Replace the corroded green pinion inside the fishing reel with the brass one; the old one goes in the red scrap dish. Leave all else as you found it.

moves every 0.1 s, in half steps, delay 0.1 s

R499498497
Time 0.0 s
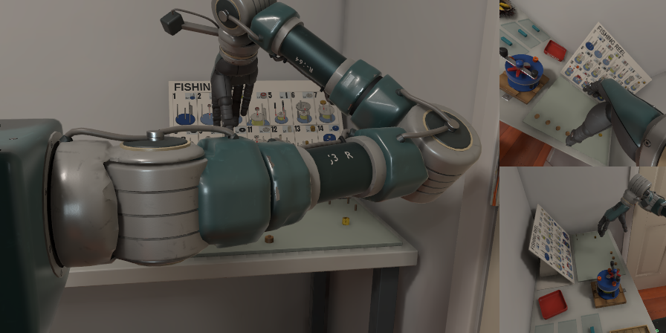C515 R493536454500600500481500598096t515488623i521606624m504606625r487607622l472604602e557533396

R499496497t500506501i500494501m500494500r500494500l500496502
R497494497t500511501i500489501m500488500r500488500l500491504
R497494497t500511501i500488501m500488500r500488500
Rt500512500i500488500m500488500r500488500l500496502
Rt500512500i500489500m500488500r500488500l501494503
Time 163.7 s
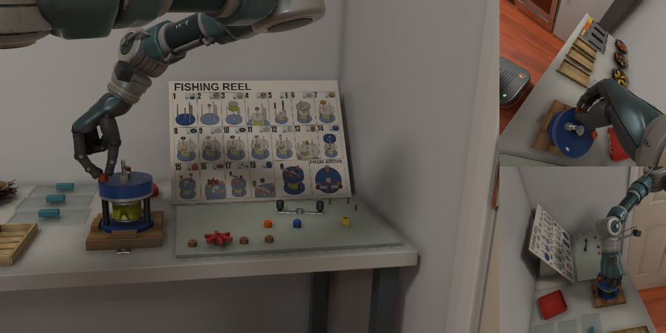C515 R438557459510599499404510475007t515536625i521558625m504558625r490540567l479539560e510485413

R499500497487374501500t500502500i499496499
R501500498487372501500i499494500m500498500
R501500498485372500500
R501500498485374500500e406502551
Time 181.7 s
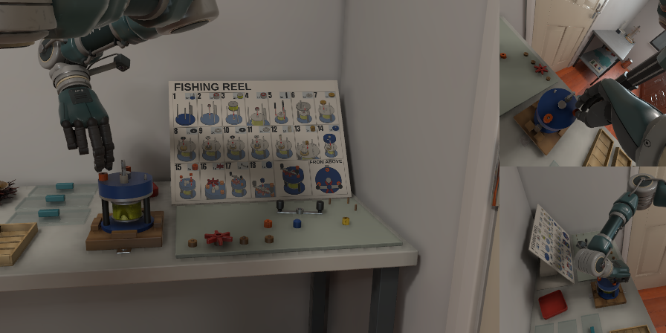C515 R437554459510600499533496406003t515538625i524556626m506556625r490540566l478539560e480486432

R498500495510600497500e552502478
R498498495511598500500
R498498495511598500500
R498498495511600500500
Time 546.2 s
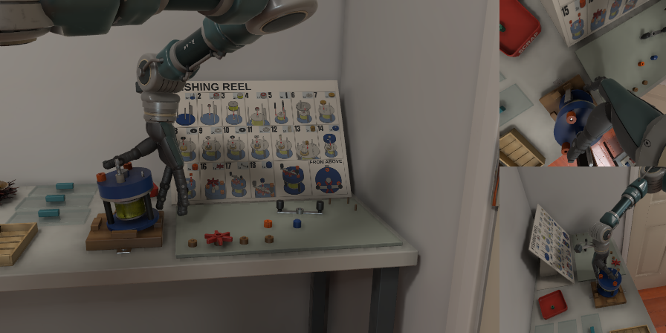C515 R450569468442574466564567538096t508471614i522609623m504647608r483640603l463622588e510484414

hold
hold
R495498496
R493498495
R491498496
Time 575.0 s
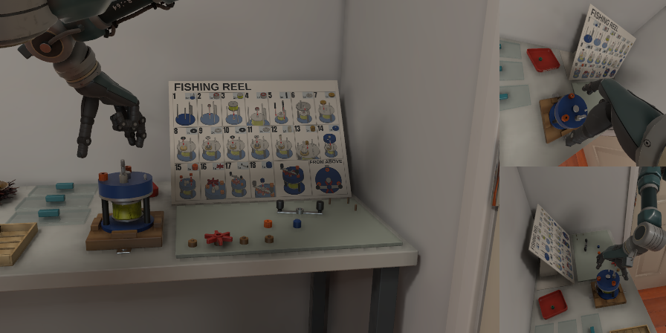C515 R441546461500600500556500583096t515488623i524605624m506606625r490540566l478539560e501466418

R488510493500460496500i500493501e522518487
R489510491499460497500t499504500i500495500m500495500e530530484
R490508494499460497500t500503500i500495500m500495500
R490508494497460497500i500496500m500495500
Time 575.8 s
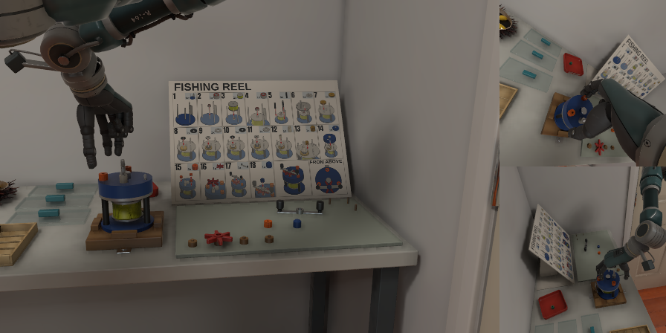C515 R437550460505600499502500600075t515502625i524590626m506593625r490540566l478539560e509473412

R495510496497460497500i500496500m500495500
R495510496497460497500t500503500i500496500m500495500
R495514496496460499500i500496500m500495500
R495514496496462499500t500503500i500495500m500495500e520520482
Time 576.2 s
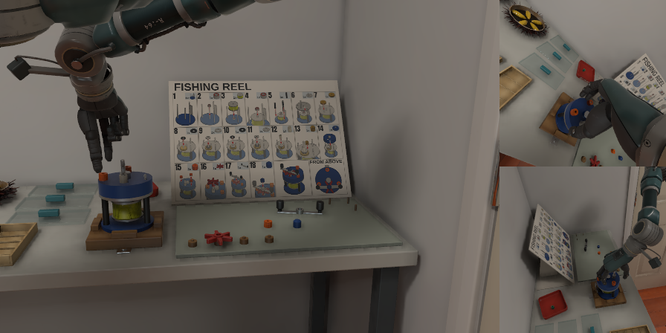C515 R436553459508600499474503596066t515505625i524585626m506587625r490540566l478539560e513475409

R499510497498476499500i500495500m500495500e517522485
Rt500503500i500495500m500495500
R499498497500498500500t500503500i500495500m500495500
R497498497t500503500i500495500m500495500
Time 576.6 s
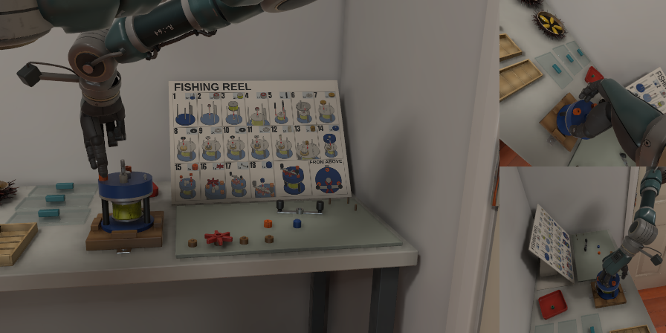C515 R436555459509600499460505592057t515508625i524579626m506580625r490540566l478539560e515477408

Rt500503500i500495500m500495500
Rt500504500i500494500m500495500
Ri500494500m500495500
Rt500504500i500494500m500495500
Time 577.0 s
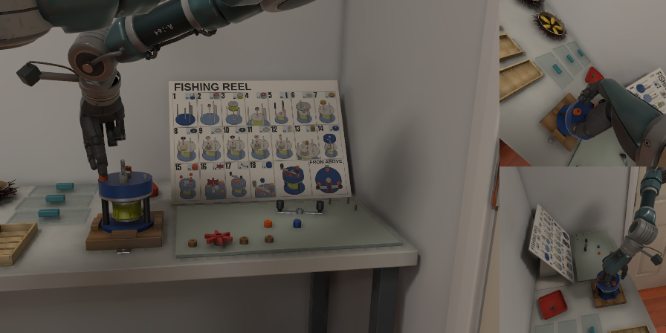C515 R436554459509600499460505591046t515512625i524572626m506574625r490540566l478539560e515477408

Rt500505500i500494500m501495500
Rt500506500i500494500m501495500
Rt500506500i500494500m500495500
Rt500506500i500494500m500495500
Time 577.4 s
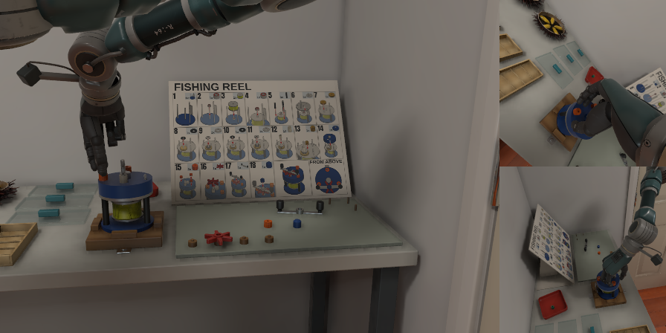C515 R436554459509600499460505591033t515518625i524564626m507567625r490540566l478539560e515477408

Rt500507500i500494500m500494500
Rt499503500m499496500
Rt500514500i497497500m497493500
Rm498494500
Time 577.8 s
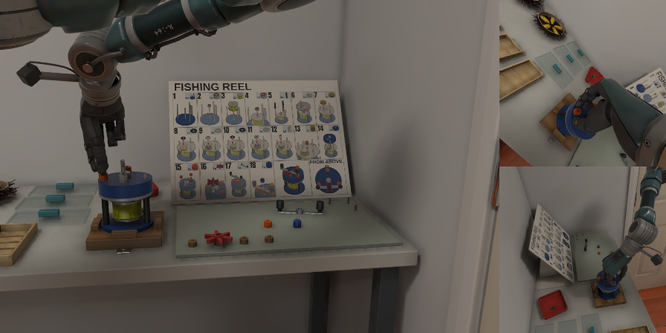C515 R436554459509600499460505591020t515524625i524558626m506561626r490540566l478539560e515477408

hold
hold
hold
hold
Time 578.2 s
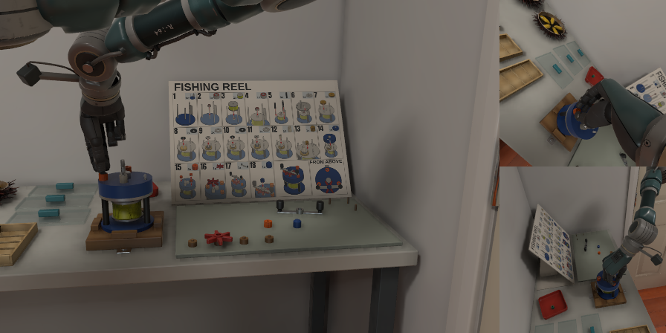C515 R436554459509600499460505591005t516536625i521556626m504556626r490540566l478539560e515477408

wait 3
R499508497
R499516497501504498500
R501514498503522499500
R501510498503546499500m499502501
R500508496507580499500t500501499m499504502
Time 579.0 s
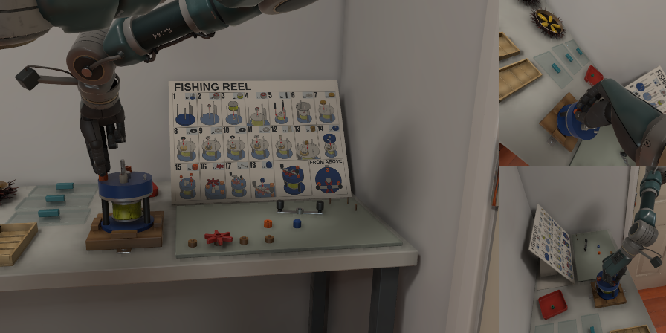C515 R436556460509600499469503595004t516536625i521556626m504554624r490540566l478539560e513478410

R501508498510608497500m499506504e429510569
R500508500512622496500m499508505e406514578
R500508500512626496500m500508505e399518574
R501508498512628498500m500510506e397520562
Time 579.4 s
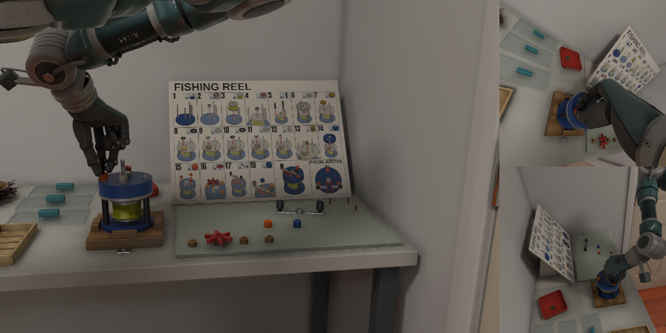C515 R436556460509600499540497591003t515537624i521556626m504554624r490540566l478539560e496481424

R501508498512628498500m500511506e397486551
R503508497512628498500t500499501m500512506e397468541
R503508497512626496500m500513506e413472529
R503510497512626498500m499514505e432486520
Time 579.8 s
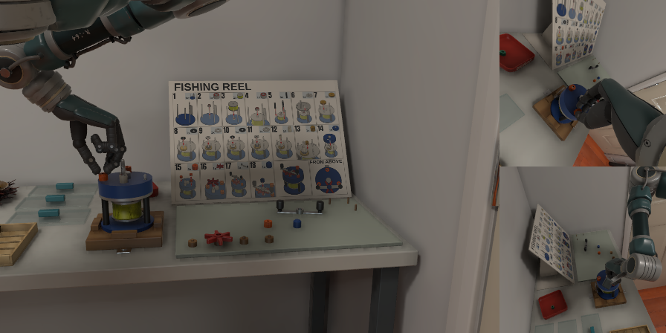C515 R436556460509600499596492526005t515536625i521556626m505555625r490540566l478539560e477476433

R501510496513628499500t501500500m498514505e456502513
R501510496513628499500m497513504e482524508
R502510494512626498500m497511504e503536503
R503510493513626501500m497509504e522532498
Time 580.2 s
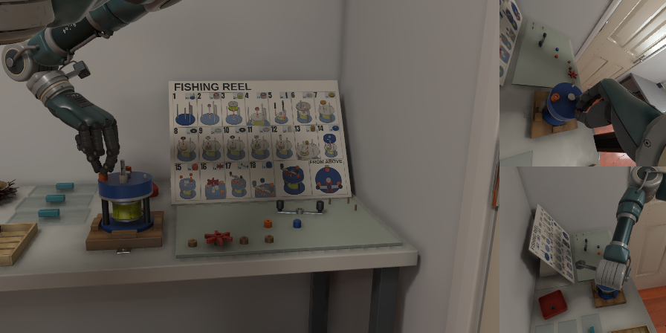C515 R437556460510600499581492443006t516536625i521556626m504558625r490540566l478539560e472478435

R501510492513628501500m499507504e538524492
R499510491513628499500m500505504
R497512492513626499500m501503504
R496512494513626499500m502502504
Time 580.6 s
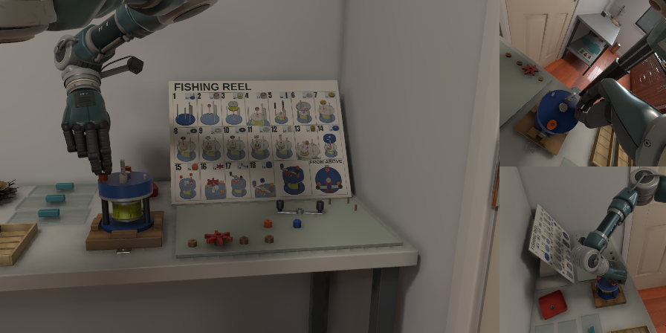C515 R438556459510599499508498400005t516536625i521556626m504556625r490540566l478539560e482481431

R497512497513628499500
R500512500513628499500m501505504
R502512501513628499500m499508505
R503512499513628499500m497511505
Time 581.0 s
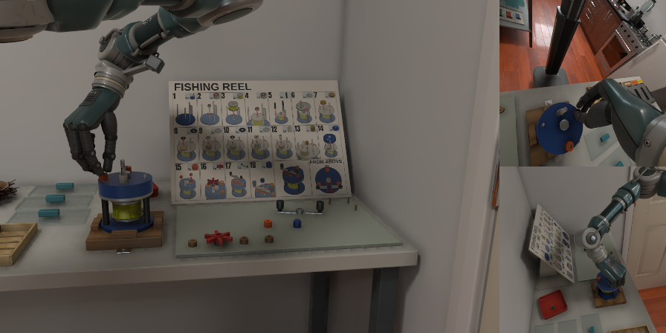C515 R437555459510600499429506430004t516536625i521556626m505553625r490540566l478539560e500481421

R503512499513624499500m495513504
R501512498511608500500m494515504
R499512497509590499500m494516504
R496510499507578499500m497518506
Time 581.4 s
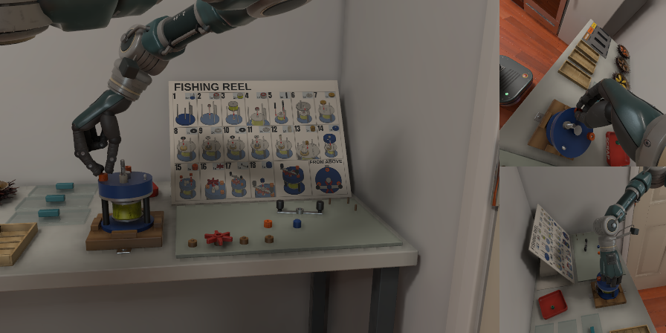C515 R437556459509600499401510503004t516536625i521556626m502554624r490540566l478539560e513477409

R496510500504558500500i500501499m501517507
R497508501504534501500i501503499m504510505
R500494500502504501500m504491498e507508492
R499482497500480500500t499503499i500501500m501487496e506514496
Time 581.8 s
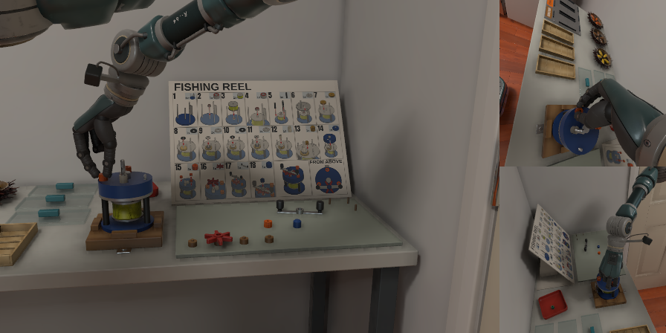C515 R437557459509600499407509537015t517535625i521559625m504569630r490540566l478539560e515475407

R499482497496450500500t499505498i500499500m500489496e496528509
R497488497493426501500t499502499i499498500
R499496497491408501500t500499500
R499498497489392500500t500498501
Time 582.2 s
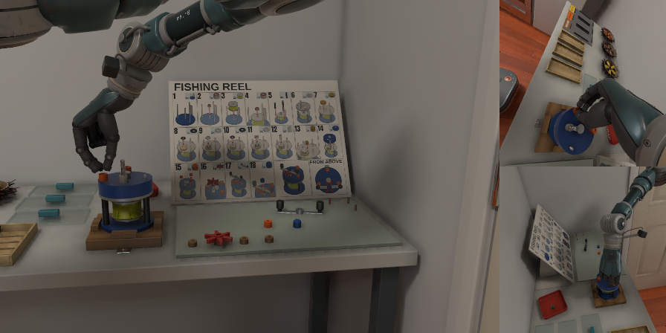C515 R437554459509600499400509499004t516538624i521558625m504556626r490540566l478539560e512480411

R499500497489380500500
R498500499487374501500
R498498499487372501500
R498498499487372501500e398502560
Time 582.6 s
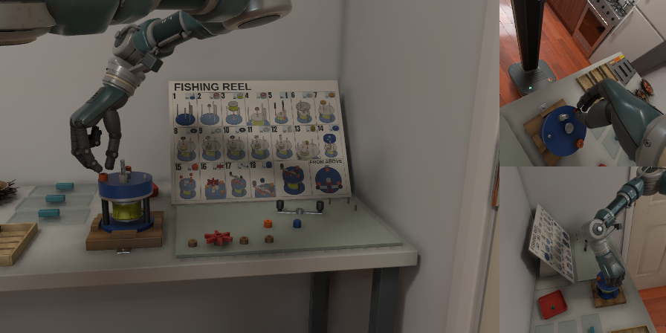C515 R437554459509600499434505425005t516537625i521557625m504556625r490540566l478539560e496484425

R500498500489372500500
R500498500490372498500
R500500500490370498500e419478530
R499500502490370498500
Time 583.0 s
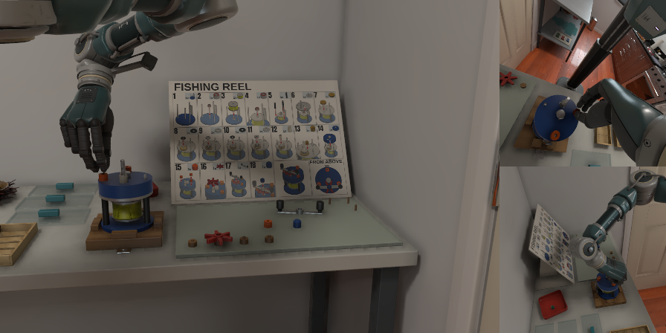C515 R437554459508600499506498400005t516537625i521557625m504556625r490540566l478539560e482483431

R499496502489372500500e445456512
R500498500487372499500e460446503
R500498500487372499500
R498500499487372499500
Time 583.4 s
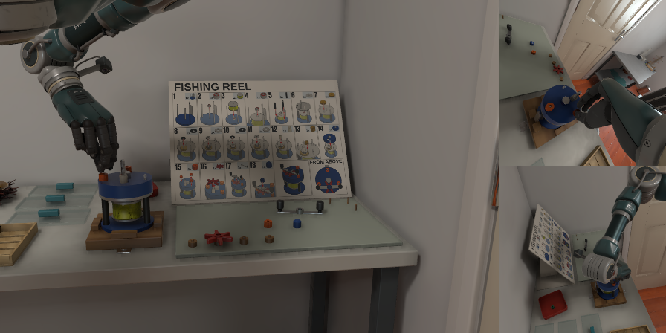C515 R437554460509600498588491453005t516537625i521557625m504556625r490540566l478539560e471472434

R498500499489374500500
R497498497488374502500
R498500495487374501500
R496500494487372501500e583494466
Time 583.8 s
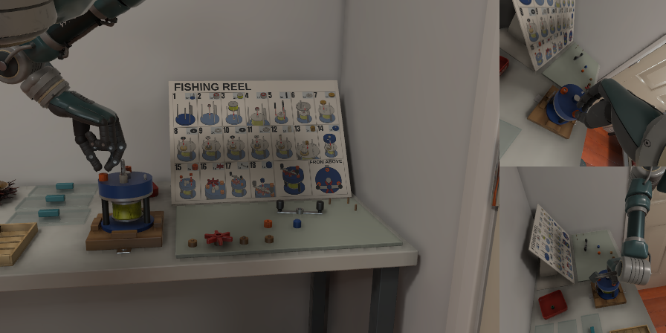C515 R437554460509600499592492539005t516537625i521557625m504556625r490540566l478539560e479466430

R495500496487372501500e616526454
R497500497488374502500
R500500496488376502500
R498500495488380502500
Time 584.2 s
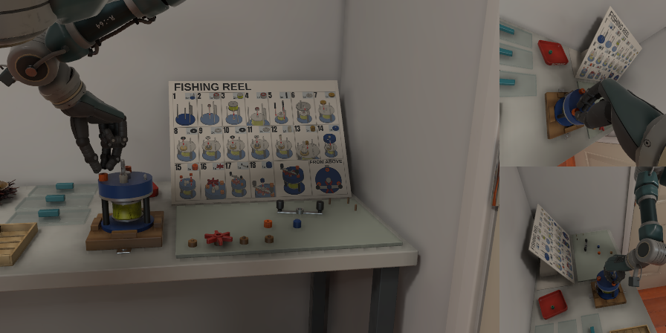C515 R437555460510600498527499596005t516537625i521557625m504556625r490540566l478539560e500469419

R498502495488386502500
R498502499494418504500
R499500502499462504500
hold
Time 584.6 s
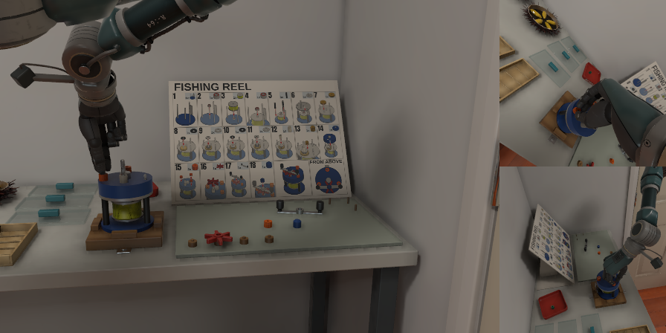C515 R437555459510600500461504592005t516537625i521557625m504556625r490540566l478539560e512470409

hold
hold
hold
hold
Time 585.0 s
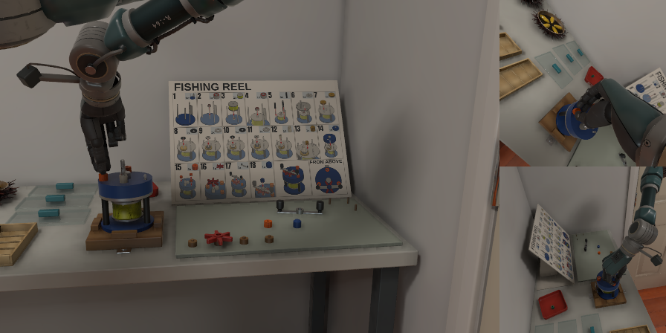C515 R437555459510600499460504592005t516537625i521557625m504556625r490540566l478539560e512470409

R497508497
R497514497500504500500e500518504
R497512497500520500500e501532507
R499506497503544499500i500500501m499499500e493540517
